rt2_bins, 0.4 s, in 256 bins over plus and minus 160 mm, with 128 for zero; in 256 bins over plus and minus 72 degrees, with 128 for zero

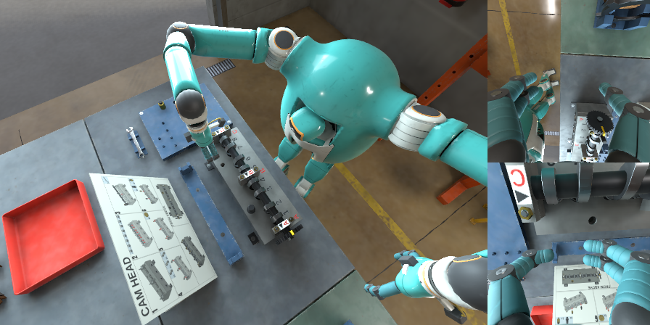R 435 -213 149, 3 3 -100, 26 97 3, 40, tips 0 -29 129, 12 28 131, -12 28 131. L 386 389 228, -1 1 -100, 97 -26 -1, 95, tips 0 57 145, 12 -56 146, -12 -55 147. Base. Camera 597 123 822, -29 -29 -91, -68 73 -1

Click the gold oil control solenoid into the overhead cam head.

0 118 53 117 128 128 128 174 128 128 128 128 128 128 128 128 128 128 128 128 128 128 128 62 128 128 128 128 128 128 128 128 128 128 128 128
